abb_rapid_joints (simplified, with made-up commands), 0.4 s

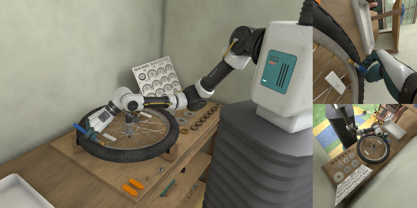R joints 9 30 91 32 -50 -53, 534 -435 914, 39 -45 -81, 76 65 0, 8, tips 14 33 124, 23 56 125, 5 58 125, -10 43 56, -22 42 51. Torso joints 444. Base. Camera 645 387 1477, -40 -80 -45, -90 43 4
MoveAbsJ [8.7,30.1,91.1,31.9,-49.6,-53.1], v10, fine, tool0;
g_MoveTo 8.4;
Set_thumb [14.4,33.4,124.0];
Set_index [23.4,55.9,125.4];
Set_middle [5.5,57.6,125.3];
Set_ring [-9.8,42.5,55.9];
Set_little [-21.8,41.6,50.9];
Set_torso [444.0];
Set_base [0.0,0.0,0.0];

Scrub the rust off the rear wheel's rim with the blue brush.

MoveAbsJ [15.0,28.2,79.8,15.3,-46.6,-35.6], v200, fine, tool0;
g_MoveTo 0.0;
Set_thumb [18.3,56.3,115.2];
Set_index [20.8,42.5,119.8];
Set_middle [5.5,46.6,120.3];
Set_ring [-9.9,42.6,55.8];
Set_little [-21.0,40.8,51.6];
